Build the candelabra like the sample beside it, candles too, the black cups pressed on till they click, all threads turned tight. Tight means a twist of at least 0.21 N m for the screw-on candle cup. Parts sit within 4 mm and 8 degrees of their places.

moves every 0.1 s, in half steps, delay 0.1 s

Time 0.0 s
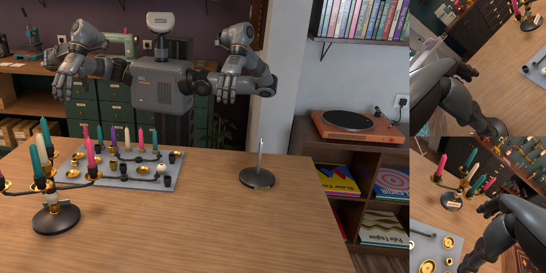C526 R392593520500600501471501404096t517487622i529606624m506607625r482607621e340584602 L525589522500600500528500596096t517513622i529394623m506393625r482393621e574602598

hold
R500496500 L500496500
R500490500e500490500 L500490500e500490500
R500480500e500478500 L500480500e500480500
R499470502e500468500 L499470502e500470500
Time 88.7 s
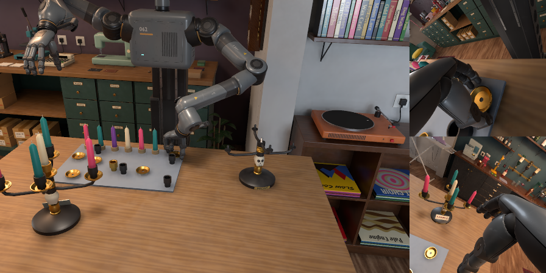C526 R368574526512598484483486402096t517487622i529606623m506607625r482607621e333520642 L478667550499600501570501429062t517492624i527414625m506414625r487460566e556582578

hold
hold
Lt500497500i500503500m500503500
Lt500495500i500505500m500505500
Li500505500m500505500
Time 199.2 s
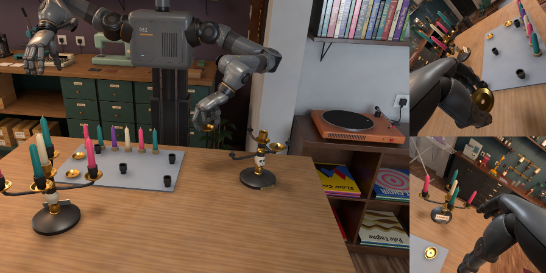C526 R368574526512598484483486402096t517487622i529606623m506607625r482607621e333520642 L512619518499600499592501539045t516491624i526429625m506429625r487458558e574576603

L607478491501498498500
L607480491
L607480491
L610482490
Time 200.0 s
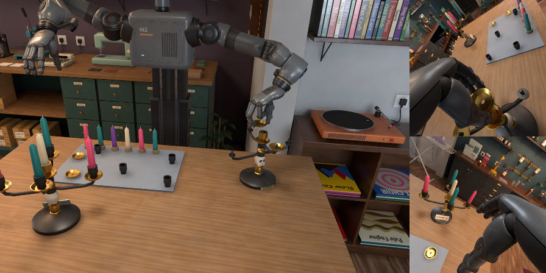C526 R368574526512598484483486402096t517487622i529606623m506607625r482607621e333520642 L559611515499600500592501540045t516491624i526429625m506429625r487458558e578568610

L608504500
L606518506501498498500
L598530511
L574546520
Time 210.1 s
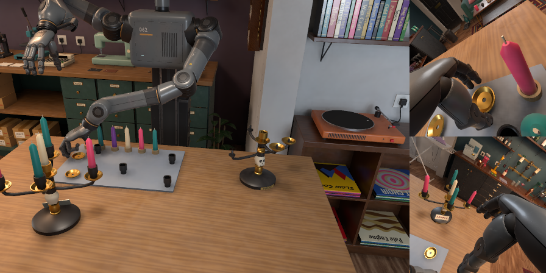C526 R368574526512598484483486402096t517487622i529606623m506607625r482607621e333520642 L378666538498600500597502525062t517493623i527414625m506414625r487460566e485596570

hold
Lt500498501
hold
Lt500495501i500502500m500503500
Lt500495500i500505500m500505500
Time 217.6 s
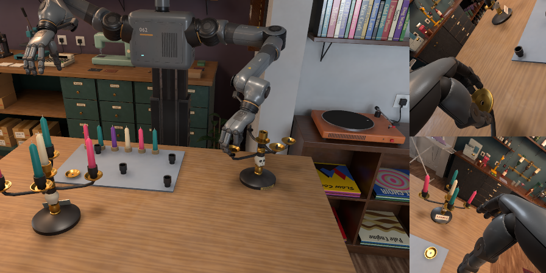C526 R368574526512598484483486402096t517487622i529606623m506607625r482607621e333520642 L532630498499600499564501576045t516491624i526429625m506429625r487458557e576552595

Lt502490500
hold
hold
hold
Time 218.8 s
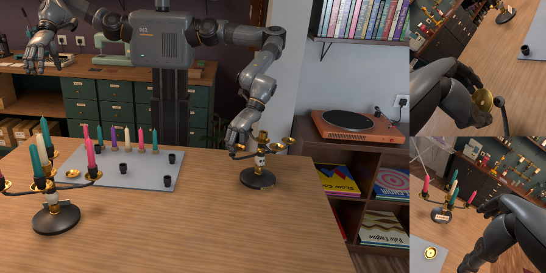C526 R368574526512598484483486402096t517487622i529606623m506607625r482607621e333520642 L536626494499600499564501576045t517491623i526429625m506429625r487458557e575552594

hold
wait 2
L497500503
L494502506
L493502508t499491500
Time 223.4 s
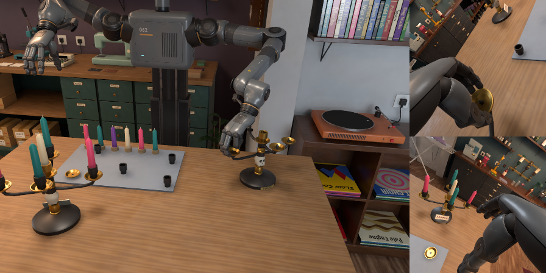C526 R368574526512598484483486402096t517487622i529606623m506607625r482607621e333520642 L532632497500600498565501576045t516491624i526429625m506429625r487458557e575553595

L499502502
L500502500
L500502500
L500502500
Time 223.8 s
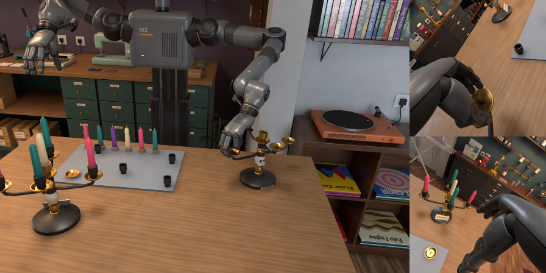C526 R368574526512598484483486402096t517487622i529606623m506607625r482607621e333520642 L532633498500600498565501576045t516491624i526429625m506429625r487458557e575553595

L500502500
L500502500
L500502500
L500502500
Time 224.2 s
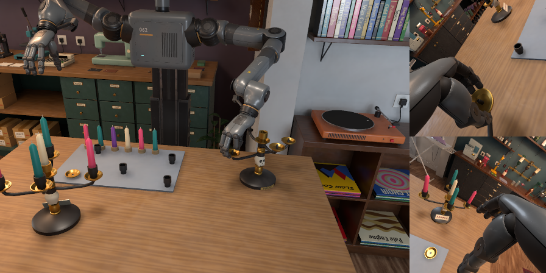C526 R368574526512598484483486402096t517487622i529606623m506607625r482607621e333520642 L532633498500600498565501576045t516491624i526429625m506429625r487458557e575554594

L500504500
hold
L500502500
hold
L500498500
L499498502
hold
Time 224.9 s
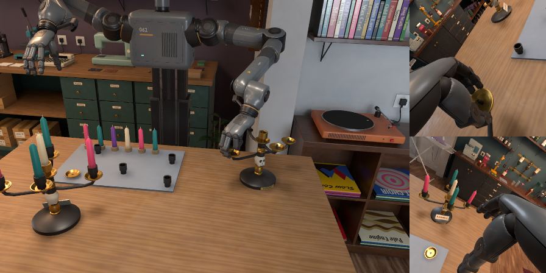C526 R368574526512598484483486402096t517487622i529606623m506607625r482607621e333520642 L532633498500600498565501576045t516491624i526429625m506429625r487458557e575554594

L503496499
hold
hold
L500500500
L500502500
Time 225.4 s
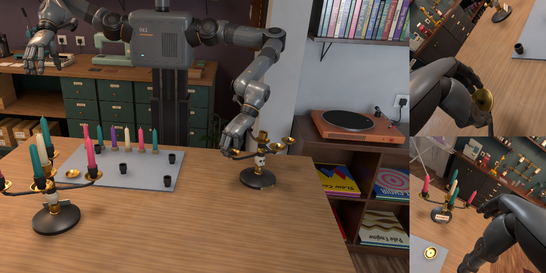C526 R368574526512598484483486402096t517487622i529606623m506607625r482607621e333520642 L532633497500600498565501576045t516491624i526429625m506429625r487458557e575554595

hold
L500502500
L500504500
hold
hold
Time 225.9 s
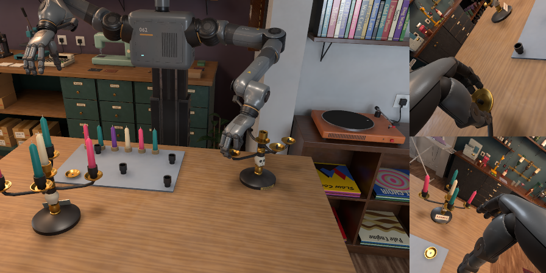C526 R368574526512598484483486402096t517487622i529606623m506607625r482607621e333520642 L532633497500600498565501576045t516491624i526429625m506429625r487458557e575554594

L501502503
L500500500
L499500497
L499498497
L496496499
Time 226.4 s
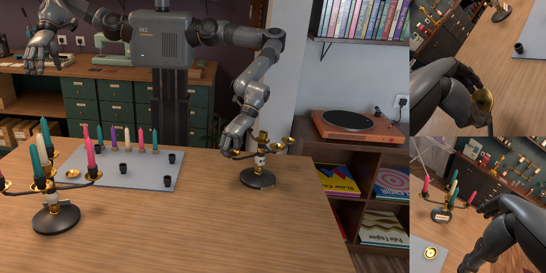C526 R368574526512598484483486402096t517487622i529606623m506607625r482607621e333520642 L532633497500600498565501576045t516491624i526429625m506429625r487458557e575554594

hold
L496496501
L497494501
L500496500
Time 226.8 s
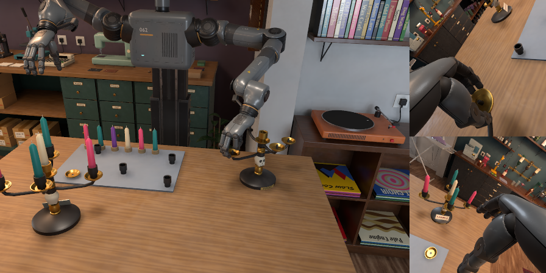C526 R369574526512598484483486402096t517487622i529606623m506607625r482607621e333520642 L532633497500600498565501576046t516491624i526429625m506429625r487458557e575554594

L500500500
L500502500
L500504500
hold
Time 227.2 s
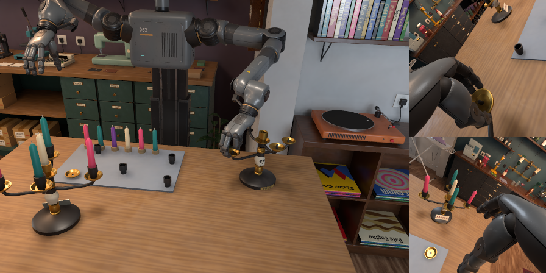C526 R368574526512598484483486402096t517487622i529606623m506607625r482607621e333520642 L532633497500600498565501576045t516491624i526429625m506429625r487458557e575554594

L500502500
L500502500
L498504499
hold
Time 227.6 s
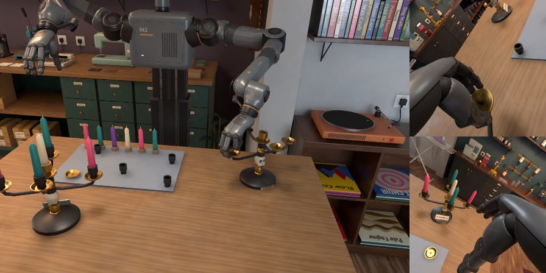C526 R368574526512598484483486402096t517487622i529606623m506607625r482607621e333520642 L532633497500600498565501576045t516491624i526429625m506429625r487458557e575554594

L499502502
L499500504
L500498500
hold
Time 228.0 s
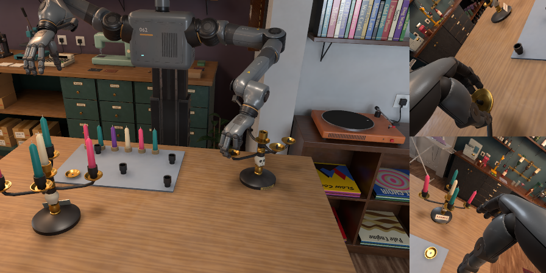C526 R368574526512598484483486402096t517487622i529606623m506607625r482607621e333520642 L532633498500600498565501576045t516491624i526429625m506429625r487458557e575554594

L498502499
hold
L500502500
L500504500
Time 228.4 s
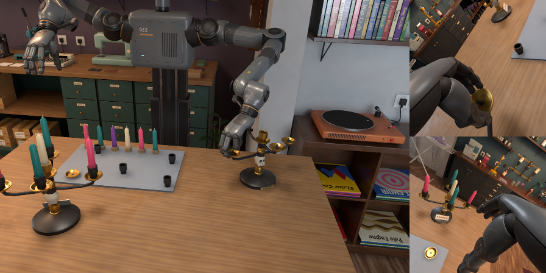C526 R368574526512598484483486402096t517487622i529606623m506607625r482607621e333520642 L532633498500600498565501576045t516491624i526429625m506429625r487458557e575554594

L499502502
L502500505
L502500501
L499500497
L499502497
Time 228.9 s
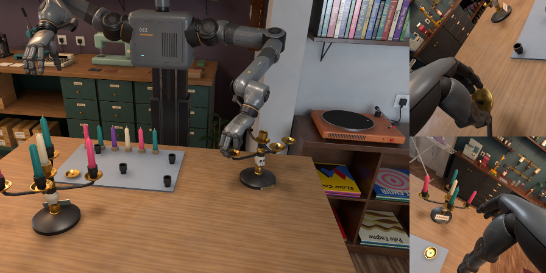C526 R368574526512598484483486402096t517487622i529606623m506607625r482607621e333520642 L532633498500600498565501576045t516491624i526429625m506429625r487458557e575554595

hold
L500504500
L502502501
L504500499
L503500499
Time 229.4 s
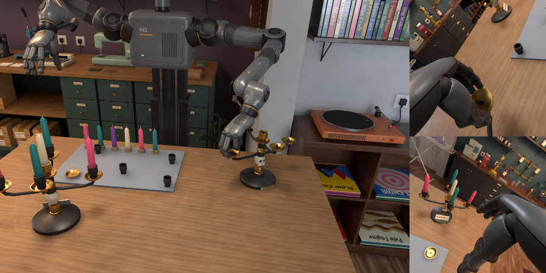C526 R368574526512598484483486402096t517487622i529606623m506607625r482607621e333520642 L532633498500600498565501576045t516491624i526429625m506429625r487458557e575554594

hold
L500502500
hold
L500504500
L503502499
L504500499
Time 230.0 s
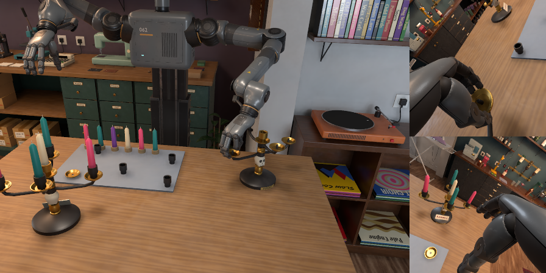C526 R368574526512598484483486402096t517487622i529606623m506607625r482607621e333520642 L532633498500600498565501576045t516491624i526429625m506429625r487458557e575554594

L500500500
hold
L498502499
hold
L500504500
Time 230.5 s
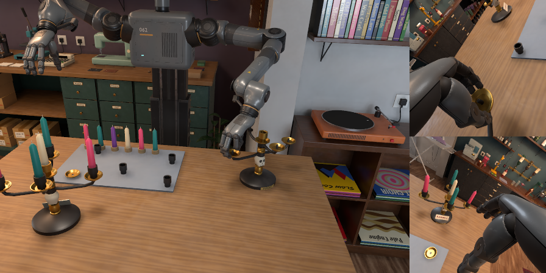C526 R368574526512598484483486402096t517487622i529606623m506607625r482607621e333520642 L532633497500600498565501576045t516491624i526429625m506429625r487458557e575554594

L501502498
L501500496
L501500498
hold
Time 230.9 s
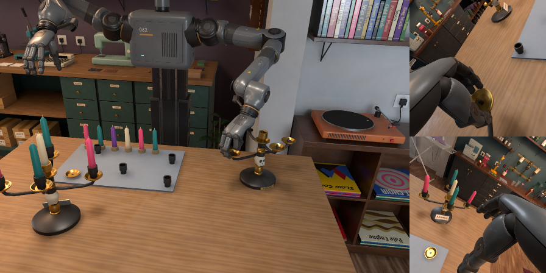C526 R368574526512598484483486402096t517487622i529606623m506607625r482607621e333520642 L532633497500600498565501576045t516491624i526429625m506429625r487458557e575554594

L500502500
hold
L500504500
L501502498
L499500497
L498500499
hold
L500502500
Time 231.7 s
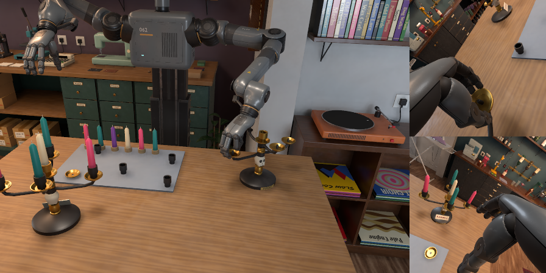C526 R368574526512598484483486402096t517487622i529606623m506607625r482607621e333520642 L532633497500600498565501576045t516491624i526429625m506429625r487458557e575554594

hold
L500504500
L498502499
L496500499
L499500497
L501500498
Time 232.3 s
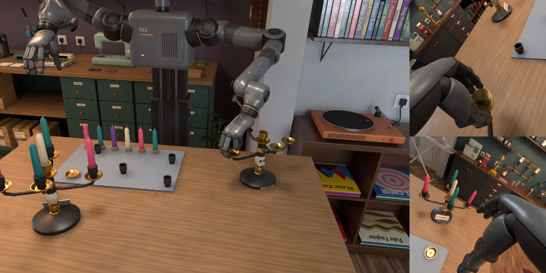C526 R368574526512598484483486402096t517487622i529606623m506607625r482607621e333520642 L532633497500600498565501576045t516491624i526429625m506429625r487458557e575554594

hold
L500502500
hold
L498502499
L494498500
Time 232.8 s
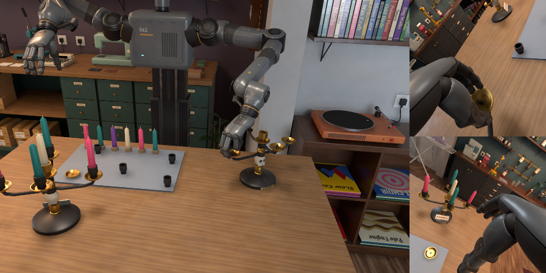C526 R368574526512598484483486402096t517487622i529606623m506607625r482607621e333520642 L532633497500600498565501576045t516491624i526429625m506429625r487458557e575555594

hold
L496498501
L496496499t501490499i500502500m500503499
hold
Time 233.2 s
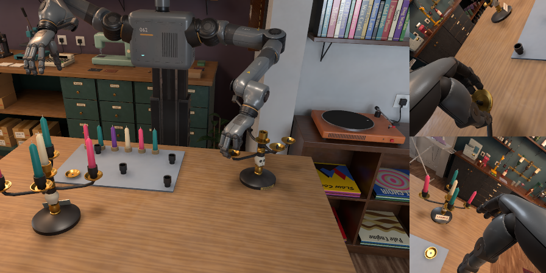C526 R369574526511598484483486402096t517487622i529606623m506607625r482607621e333520642 L532633497500600498565501576045t516491624i526430624m506430625r487458557e575554594

L498498499
L498500499
L498502499
hold
L498502499
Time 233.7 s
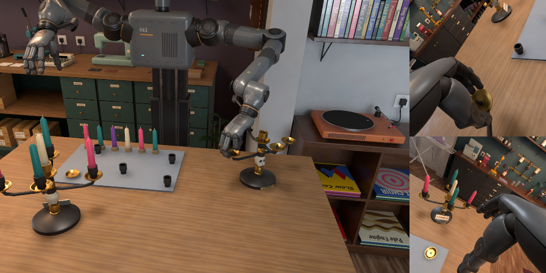C526 R368573526512598484483486402096t517487622i529606623m506607625r482607621e333520642 L532633497500600498565501576044t516491623i526430625m506429624r487458557e575554594

L496502499
L496500501
L497498501
hold
L497500501
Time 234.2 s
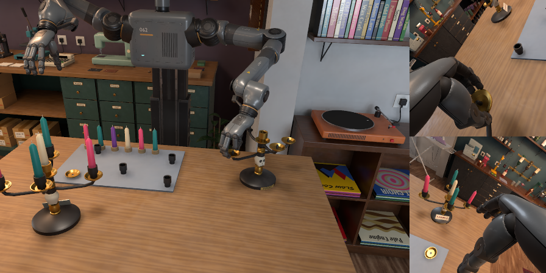C526 R368574526511598484483486402096t517487622i529606623m506607625r482607621e333520642 L532633498500600498565501576044t516491623i526430625m506429624r487458557e575554594

L499502502
hold
L498504499
L496504501
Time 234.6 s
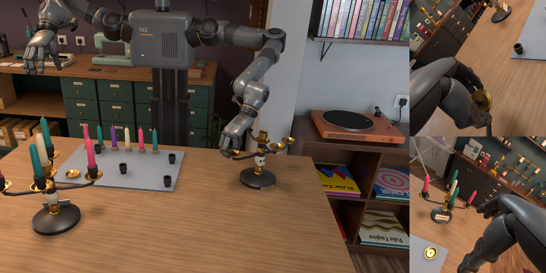C526 R368574526512598484483486402096t517487622i529606623m506607625r482607621e333520642 L532634498500600498565502576044t516491623i526430625m506429624r487458557e575554595

L497500503
L499498502
hold
L500500500
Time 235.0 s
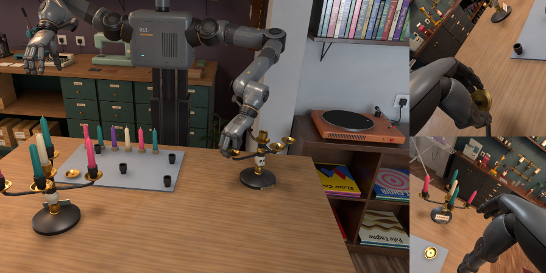C526 R368574526512598484483486402096t517487622i529606623m506607625r482607621e333520642 L532634498500600498565501576044t516490623i526431625m506429625r487458557e575554595

L500502500
hold
L500504500
hold
L501500503
L501498503
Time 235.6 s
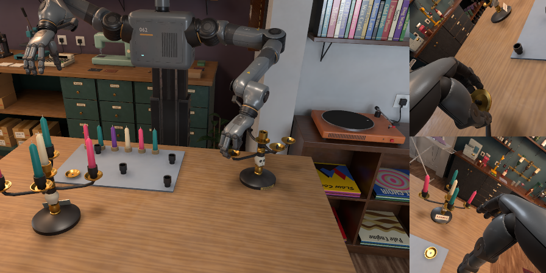C526 R368574526512598484483486402096t517487622i529606623m506607625r482607621e333520642 L532634498500600498565502576044t516490623i526430625m506429625r487458557e575554595

L500500500
hold
L500502500
L500504500
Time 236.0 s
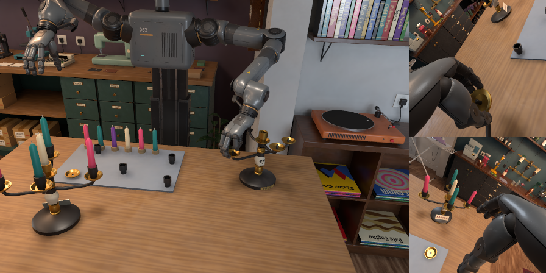C526 R368574526512598484483486402096t517487622i529606623m506607625r482607621e333520642 L532634498500600498565501576044t516490623i526430625m506428625r487458557e576554595

hold
hold
L503500503
L502500501
hold
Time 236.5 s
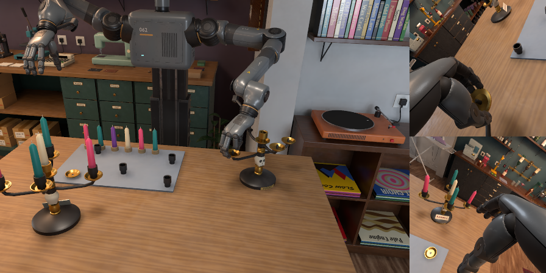C526 R368574526512598484483486402096t517487622i529606623m506607625r482607621e333520642 L532634498500600498565501576044t516489623i526430625m506428625r487458557e576554595

hold
L500502500
hold
L503502499
L504500499
L502500501
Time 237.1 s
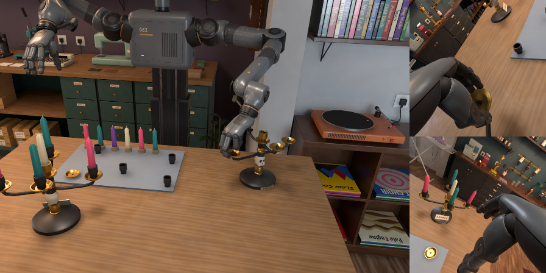C526 R368574526512598484483486402096t517487622i529606623m506607625r482607621e333520642 L532634498500600498565502576044t516489623i526430625m506428625r487458557e576554595

Lt501493500m500506499
hold
L500502500
L502504501
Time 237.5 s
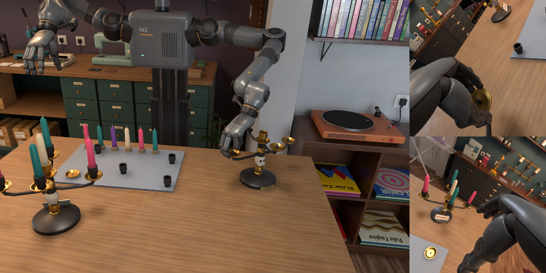C526 R368574526512598484483486402096t517487622i529606623m506607625r482607621e333520642 L532634498500600498565502576044t517489623i526430625m506428625r487458557e576554595

L504502501
L504500499
hold
hold
L502502501
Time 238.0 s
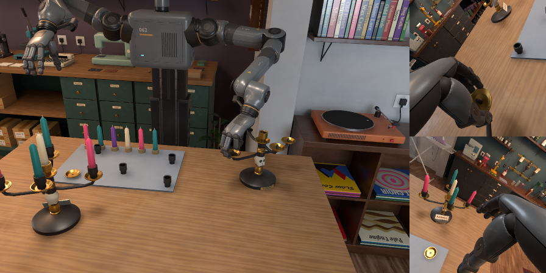C526 R368574526512598484483486402096t517487622i529606623m506607625r482607621e333520642 L532634498500600498565501576044t518489624i526429625m506428625r487458557e576554595

L500504500
hold
L502504501t499493499
L505502498
L503500497
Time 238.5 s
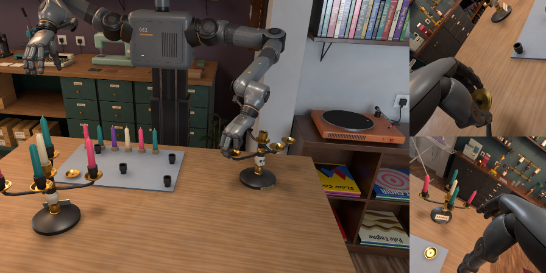C526 R368574526512598484483486402096t517487622i529606623m506607625r482607621e333520642 L532634498500600498565502576044t517489623i526429625m506428625r487458557e575554595

L501502498
hold
hold
hold
hold
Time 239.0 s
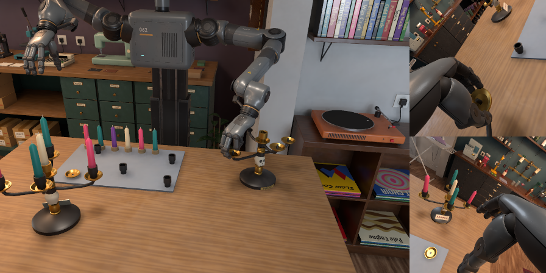C526 R368574526512598484483486402096t517487622i529606623m506607625r482607621e333520642 L532634498500600498565502576044t517489623i526430625m506428625r487458557e575554595

L503500499
L505498498t498493500
L506498496
L502498494
L503496499
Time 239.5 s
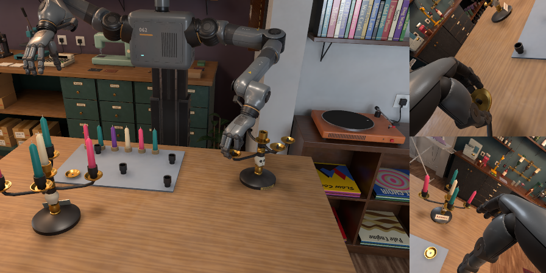C526 R368574526512598484483486402096t517487622i529606623m506607625r482607621e333520642 L533634497500600498565501576044t516490623i526430625m506428625r487458557e575555594

L502498501
L500500500
L500502500
hold
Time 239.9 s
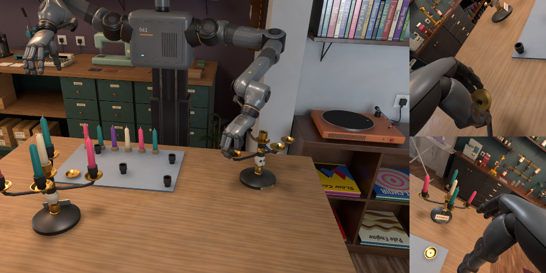C526 R368574526512598484483486402096t517487622i529606623m506607625r482607621e333520642 L533633497500600498565501576044t516490623i526430625m506428625r487458557e575555594

L502504501
L500504500
L501502498
hold
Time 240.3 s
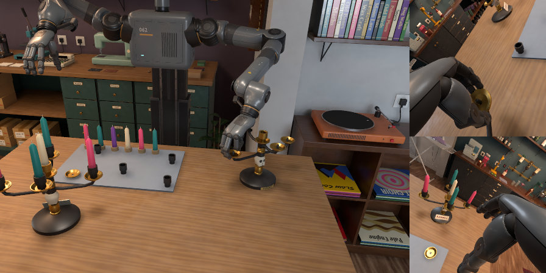C526 R368574526512598484483486402096t517487622i529606623m506607625r482607621e333520642 L533634497500600498565501576044t515490623i526430625m506428625r487458557e575555594

L501500496
L498498499
Lt501492500m500506498
hold
L500500500
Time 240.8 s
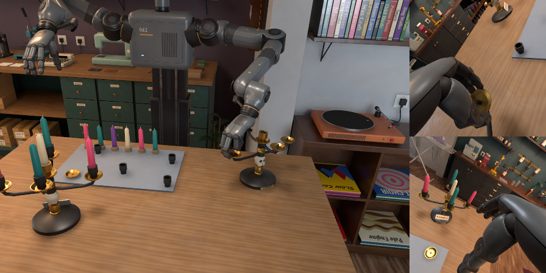C526 R368574526512598484483486402096t517487622i529606623m506607625r482607621e333520642 L532633497500600498564501576044t515490623i526430625m506428625r487458557e575555594

hold
hold
L500502500t500495500i500501500m500504499
Lt500499500m500501500
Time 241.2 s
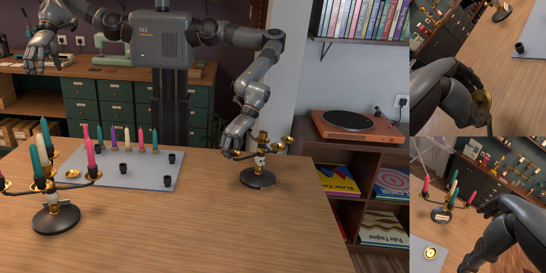C526 R368574526512598484483486402096t517487622i529606623m506607625r482607621e333520642 L532634497500600498565502576044t516490624i526430625m506429625r487458557e575555594

Lt500501500i500499500m500499500
L499498502t500501500i500498500m500498500
L493486502t500502500i500497500m500498500
L483472500t500503500i500497500m500498500
L457472502t500506500i501491500m500491500r500501502
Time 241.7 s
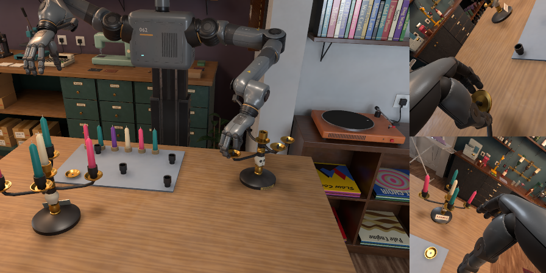C526 R368574526512598484483486402096t517487622i529606623m506607625r482607621e333520642 L531632497500600498565501576049t516492624i526427625m506426625r487458557e575554594

L429482503i501487500m500488500r500501505
L408492503500502500500t501502500r500501505
L399500505t501498500r500501506
L392504504500502500500t501496500
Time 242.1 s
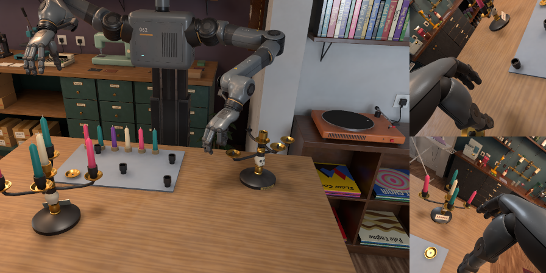C526 R368574526512598484483486402096t517487622i529606623m506607625r482607621e333520642 L513629498500600498565501576065t517496624i527415625m506414625r487459563e573557590

L394506505r500500503
L394508505r500500502
L394508505499502502500
L394510505t500499500
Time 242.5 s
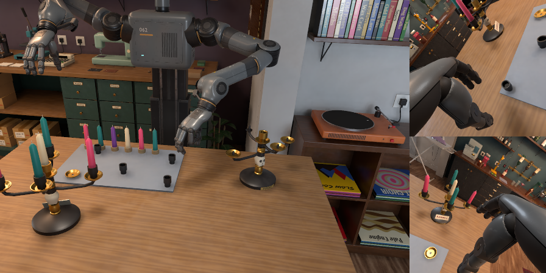C526 R368574526511598484483486402096t517487622i529606623m506607625r482607621e333520642 L489630498499600499566501575062t517493624i527414625m506414625r487460567e566567582

L397512504500502500500e452536456
L395512503500502500500
L394512505
L396514506499502502500
